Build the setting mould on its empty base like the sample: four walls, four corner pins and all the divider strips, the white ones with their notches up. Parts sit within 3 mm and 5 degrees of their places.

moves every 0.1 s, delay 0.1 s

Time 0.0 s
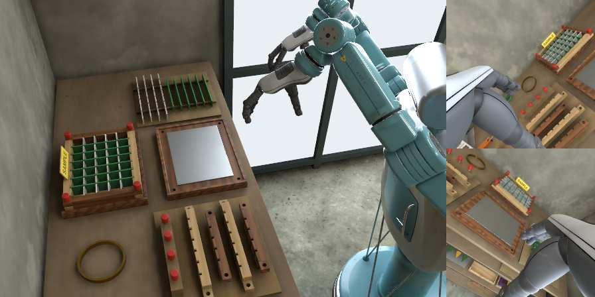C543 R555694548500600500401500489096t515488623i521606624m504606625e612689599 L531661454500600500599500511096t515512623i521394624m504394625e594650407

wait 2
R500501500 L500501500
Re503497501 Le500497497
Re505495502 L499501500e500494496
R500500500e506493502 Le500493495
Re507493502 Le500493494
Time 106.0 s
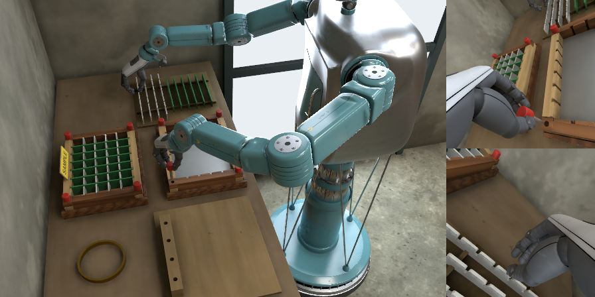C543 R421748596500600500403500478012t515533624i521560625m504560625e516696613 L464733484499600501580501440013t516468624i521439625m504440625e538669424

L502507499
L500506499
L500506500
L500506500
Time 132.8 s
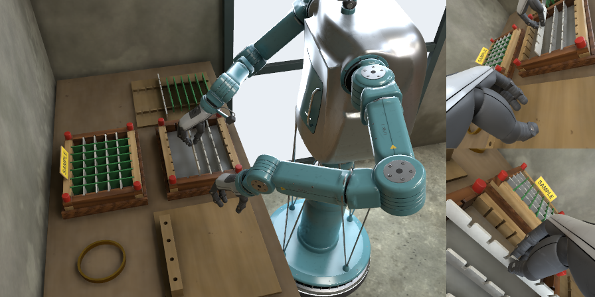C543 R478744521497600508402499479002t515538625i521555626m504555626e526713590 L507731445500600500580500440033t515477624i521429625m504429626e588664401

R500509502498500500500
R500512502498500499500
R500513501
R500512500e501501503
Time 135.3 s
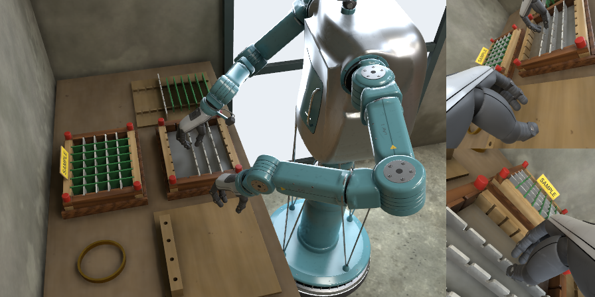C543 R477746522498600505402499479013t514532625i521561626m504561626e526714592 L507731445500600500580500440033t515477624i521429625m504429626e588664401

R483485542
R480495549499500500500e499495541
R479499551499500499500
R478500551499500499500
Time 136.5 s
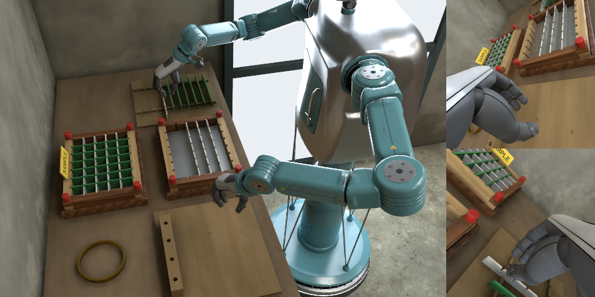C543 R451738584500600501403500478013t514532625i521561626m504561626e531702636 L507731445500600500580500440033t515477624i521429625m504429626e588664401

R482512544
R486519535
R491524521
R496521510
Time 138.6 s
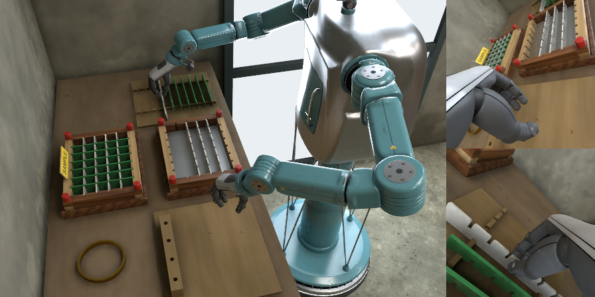C543 R444756602500600500403500478001t515539625i521555626m504555626e534705636 L507731445500600500580500440033t515477624i521429625m504429626e588664401

R500490500t500505498
R499479500
R500467498t500504499
R502460494i500498499
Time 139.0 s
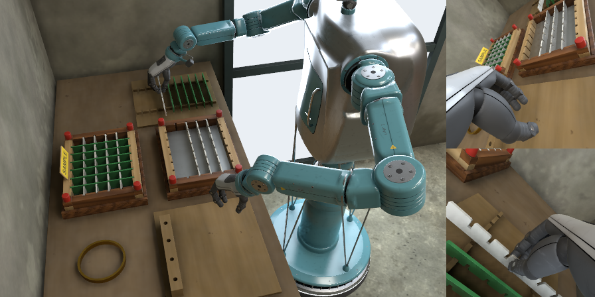C543 R444748602500600500403500478001t515540625i521556626m505556625e533702638 L507731445500600500580500440033t515477624i521429625m504429626e588664401

R506463480
R509471466
R512484456e490500488
R514493451501499500500
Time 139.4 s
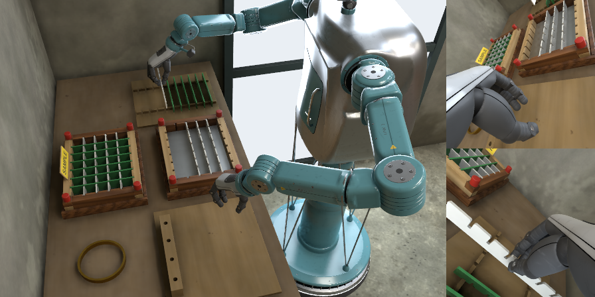C543 R448736589500600500403500478001t515540625i521556625m505556625e530700636 L507731445500600500580500440033t515477624i521429625m504429626e588664401

R515499450
R515500449
R515500449500499500500
R514499449
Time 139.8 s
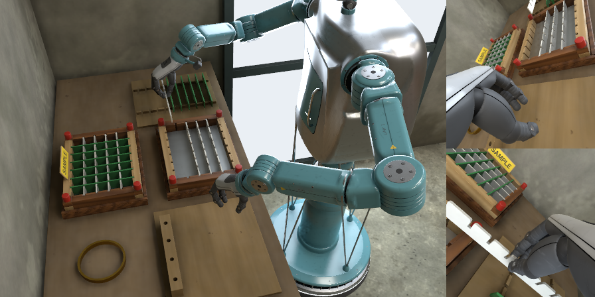C543 R453736570500600501403500477001t515540625i521556625m505556625e527703629 L507731445500600500580500440033t515477624i521429625m504429626e588664401

R514500450501499501500
R515500450
R515500449
R514500449500499500500
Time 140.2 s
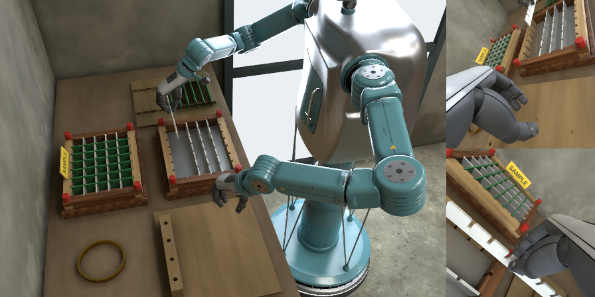C543 R460736549499600502403499476001t515540625i521556625m505556625e523707615 L507731445500600500580500440033t515477624i521429625m504429626e588664401

R514500450e493500464
R514500452500499501500
R513502457
R511506463
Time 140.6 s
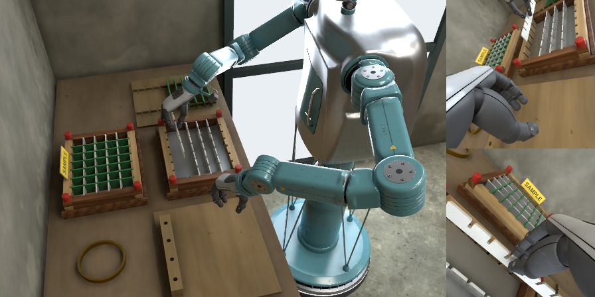C543 R466736526498600502403498474001t515540625i521556625m505556625e521707596 L507731445500600500580500440033t515477624i521429625m504429626e588664401

R508512475
R505516486
R502512494
hold
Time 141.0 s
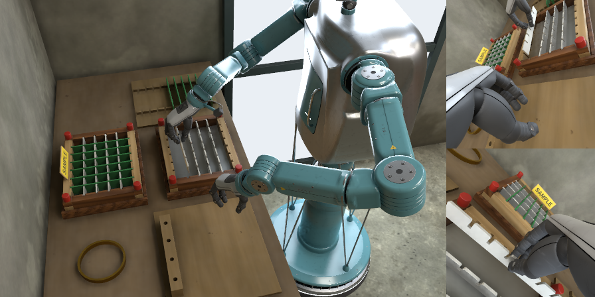C543 R469741519498600502403498474001t515540625i521556625m505556625e522709590 L507731445500600500580500440033t515477624i521429625m504429626e588664401

hold
hold
R501502501502502502500
R502505501503504503500
R502507501502503502500
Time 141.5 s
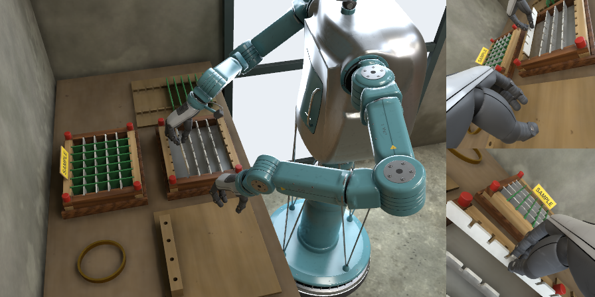C543 R469741519497600503403497475001t515540625i521556625m505556625e523709590 L507731445500600500580500440033t515477624i521429625m504429626e588664401

R501507500
R500505499
R500503498
R500503498499500500500
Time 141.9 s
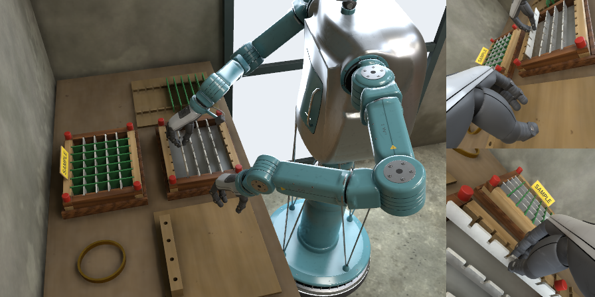C543 R469744519495600505403496478001t515540625i521556625m505556625e524710589 L507731445500600500580500440033t515477624i521429625m504429626e588664401

R500506500498500500500
R500509501498500499500
R500512502498500499500
R500513502
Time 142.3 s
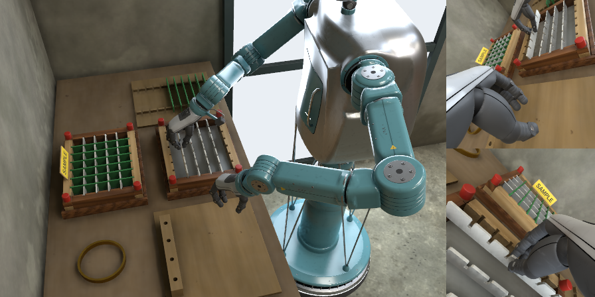C543 R469747519496600503403496478001t515540625i521556625m505556625e525712590 L507731445500600500580500440033t515477624i521429625m504429626e588664401

R500512501
R500509500
R500506499
R500503500
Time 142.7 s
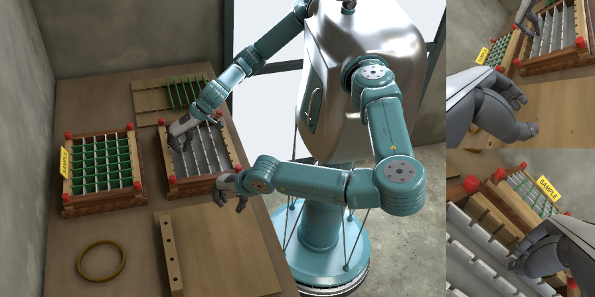C543 R469751519496600502402496478001t515540625i521556625m505556625e526713590 L507731445500600500580500440033t515477624i521429625m504429626e588664401

hold
hold
Rt500502499i500499500
Rt500499500i500499500m500499500
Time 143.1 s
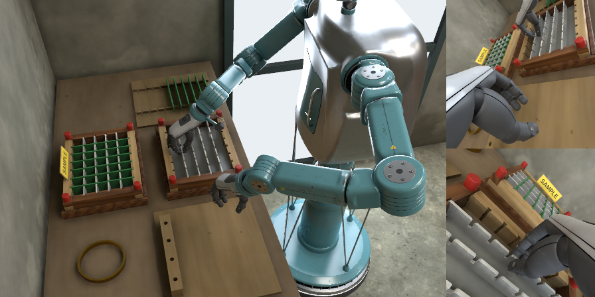C543 R469752519496600502403496478001t515540625i521556625m505556625e526713590 L507731445500600500580500440033t515477624i521429625m504429626e588664401

Ri500501500m500501500
Rt500498500i500502500m500502500
Rt500498500i500503500m500503500
Rt500497500i500503500m500504500
